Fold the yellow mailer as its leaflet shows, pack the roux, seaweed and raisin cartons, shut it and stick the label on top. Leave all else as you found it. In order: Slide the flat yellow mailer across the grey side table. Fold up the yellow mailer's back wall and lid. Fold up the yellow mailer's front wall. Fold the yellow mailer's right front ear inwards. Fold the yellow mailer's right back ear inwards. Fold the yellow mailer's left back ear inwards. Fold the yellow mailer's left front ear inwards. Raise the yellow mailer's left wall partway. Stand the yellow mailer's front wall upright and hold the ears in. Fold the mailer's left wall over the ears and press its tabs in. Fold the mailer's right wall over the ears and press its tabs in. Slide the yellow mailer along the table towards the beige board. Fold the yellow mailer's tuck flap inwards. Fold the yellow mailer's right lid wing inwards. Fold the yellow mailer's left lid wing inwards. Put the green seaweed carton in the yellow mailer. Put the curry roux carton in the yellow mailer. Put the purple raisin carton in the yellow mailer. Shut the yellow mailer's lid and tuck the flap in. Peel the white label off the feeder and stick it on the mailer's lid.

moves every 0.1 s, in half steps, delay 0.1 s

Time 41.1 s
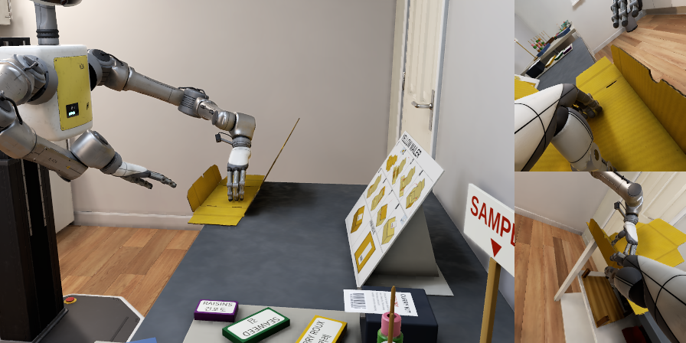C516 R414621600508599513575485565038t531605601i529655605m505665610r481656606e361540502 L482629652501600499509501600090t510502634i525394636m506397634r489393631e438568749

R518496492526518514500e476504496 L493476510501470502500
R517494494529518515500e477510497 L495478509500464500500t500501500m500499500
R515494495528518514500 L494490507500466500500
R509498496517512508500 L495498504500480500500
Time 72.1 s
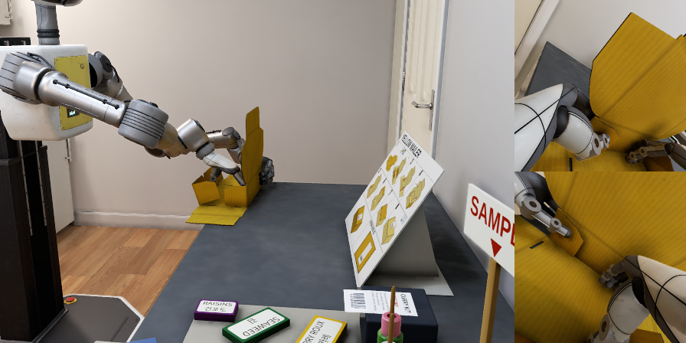C516 R477629644502600499598498480094t510496634i525606636m506606635r489607631e429558565 L500621671482526405402500519006t517458632i526436635m507436634r489436632e402607754

L494498501t499507500i500494499m500494499r500494499
L492498501t499507501i499497500m499497500r500495499
L494496507t498510501i499495500m499494501r500493499
Rt500504500i500498500m500499500 L498496519504500498500t498510501i499495500m499494501r500493500
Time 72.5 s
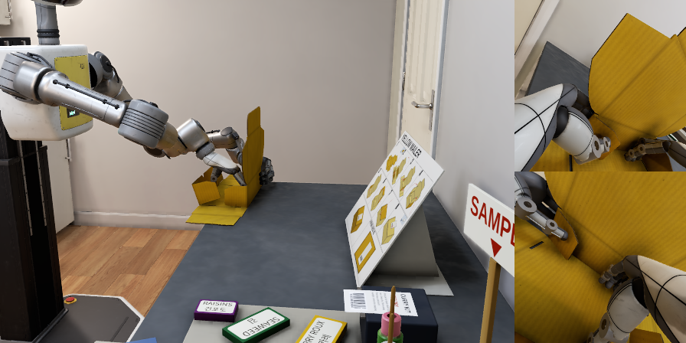C516 R477629644502600499598498480094t510496634i525606636m506606635r489607631e429558565 L499621671482526405402500519020t516466633i525430635m507430634r489429631e401607754

Rt500509501i500495501m500497500 L505494540510500498500t498513501i499492500m499490501r500493500e507480530
Rt500515501i500492501m500495500 L509494559516500497500t499507501m500497501r500498501
Rt500512502i500495501m500496501 L506492576518500496500i499493500m500497500r500497501
Rt500509501i500498500m500497501 L492492583516500497500t499503500i499492500m501496500r500495500
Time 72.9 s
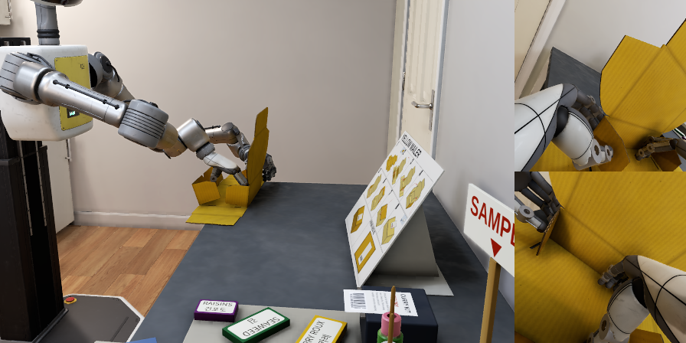C516 R477629644501600500598499480089t510499634i525602636m506606635r489607631e429558565 L501620684483536408402500519039t514477634i524421635m506423635r489424631e401602763

Rt500505501i500501500m500498501 L464494580i500495500
Rt500503500 L437496570498500501500i501500500m500497500
Rt500501500i500502500m500499501 L419498563488502503500
L409500561484502503500t500501500
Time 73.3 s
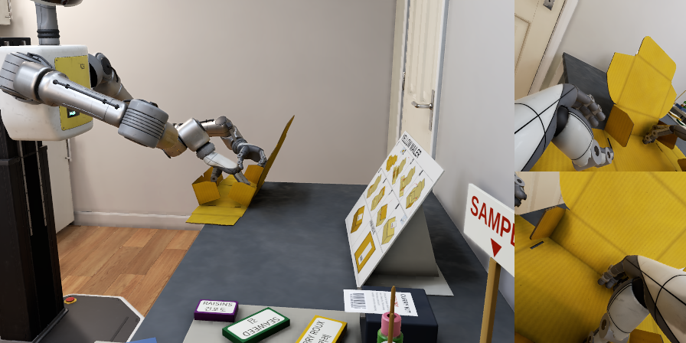C516 R477629644501600500598499480089t510499634i525603636m506606635r489607631e429558565 L491619698483538409402500518045t514479634i525417635m507418635r489419631e392600772

Rt499500500i500502500 L402502555484502503500
L400506550486502502500
Rt500499500 L399512539490500502500
L402514527494502501500
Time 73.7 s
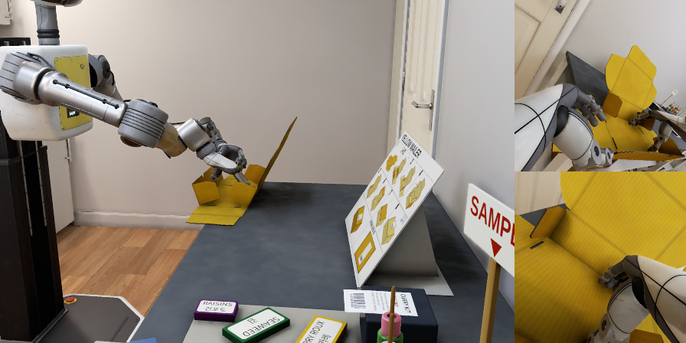C516 R477629644501600500598499480091t510498634i525605636m506606635r489607631e429558565 L468620711483527405402500518045t514480634i525418635m506418635r489419631e366602780

Rm500500501 L417514505496502502500
L436512481
L457506454e472504497
L474502439e491506495
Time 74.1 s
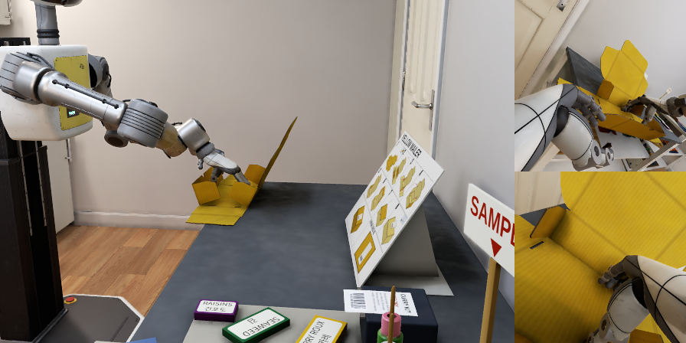C516 R477629644501600500598499480091t510499634i525605636m506606635r489607631e429558565 L454623708482526405402500519045t514480634i525418635m506418635r489419631e353603781

L487500457e501506493
L495498485e503504497
Le504500498
hold
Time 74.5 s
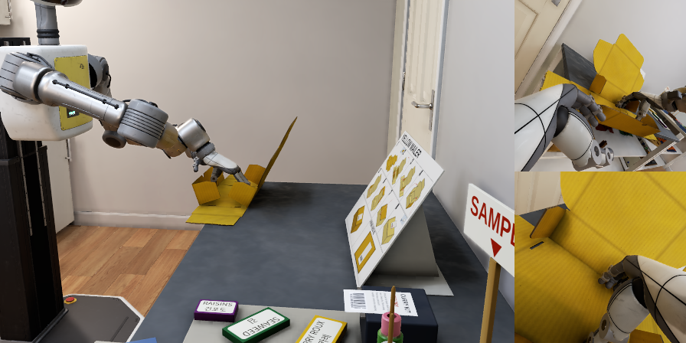C516 R477629644501600499598499480091t510498634i525605636m506606635r489607631e429558565 L452623703482526405402500519045t514480634i525418635m506418635r489419631e353603781

L503498497
L519492494
Rt499500500 L540486491
Rt500501500i500499500 L548488489
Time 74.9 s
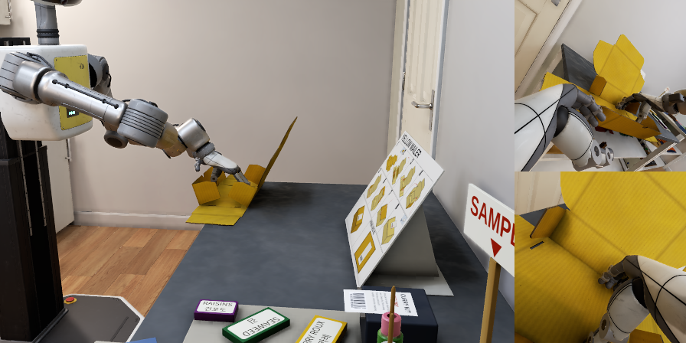C516 R477629644501600499598499480091t510499634i525605636m506606635r489607631e429558565 L455622702481526405402500519045t514480634i525418635m506419635r489419631e354604780

L548490485
Rm500499500 L543492478
L537496470
Rt499500500i500501500 L524496461i500500501
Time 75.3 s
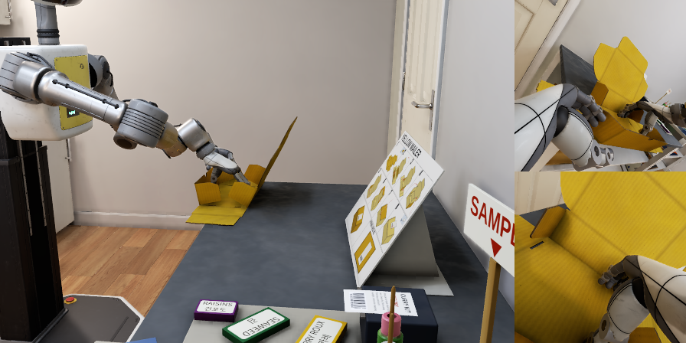C516 R477629644501600499598499480090t510498634i525604636m506606635r489607631e429558565 L466620697481525405402500519044t514480634i525420635m506419635r489419631e367605777

Rm500500501 L512494453i500499501
L497492451
Rt500499500 L489494452t500499500i500500501m500501500r500501500
L487494457t500496500i500502500
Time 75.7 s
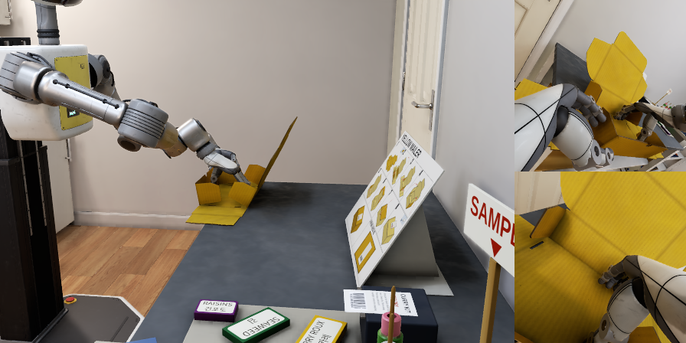C516 R477629644501600500598499480091t510498634i525605636m506606635r489607631e429558565 L467619688481526405402500519044t514480634i525420636m506419635r489419631e370606775

L488498464t501489499i500507499m500503500r500503500
L489500472t502476494i499514496m500507498
L493500479t502474492i499515496m500508498r500507500
L496500482t501483495i499510498
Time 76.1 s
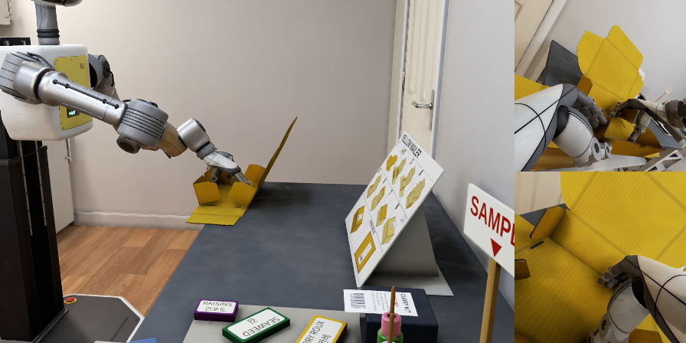C516 R477629644501600500598499480091t510498634i525605636m506606635r489607631e429558565 L465619682482526405402500519018t517462631i524430633m506425633r489422631e370608773

L496498482t499489497i499510498m500505499r500507500
L497498484t498494499i499509498m500505500r500505500
L498500486t498492498i500509498m500506500r500505500
Lt498490497i500508498m500505500r500504500
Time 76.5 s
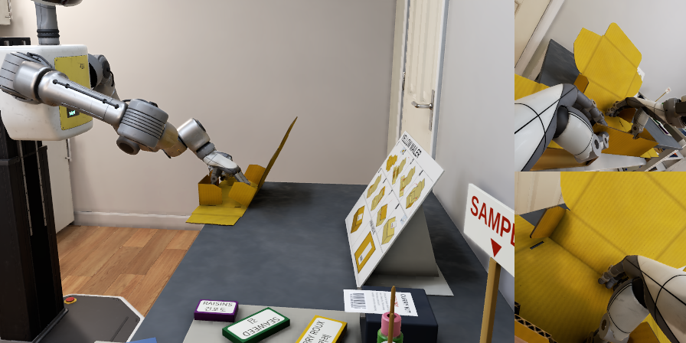C516 R477629644501600499598499480091t510498634i525605636m506606635r489607631e429558565 L464619679482526405402500519006t518457630i523438632m506432633r489430631e370609772

Rt500501500 L498502490t498486495i500508498m500505499r500504500
Rt500502500i500499500m501499501 Lt498484494i499509497m500504499r500504500
L499502492500502500500t498483493i499511496m500504499
Lt498482493i498513496m500504499r500503500
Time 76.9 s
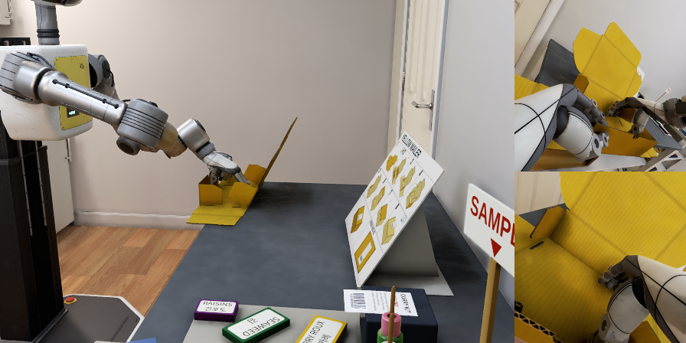C516 R477629644501600499598499480091t510498634i525604636m506606635r489607631e429558565 L464619679482525405402500519002t518456630i524438633m506436632r489435631e370609772

L499502494t498481492i498514495m500504499
Rt500501500 L499502494t498479491i498515495m500505499r500502500
Ri500501499 L499504494t498478490i498517494m500505498r500502500
Rm501499500 L499504494t498477489i498517493m500506498
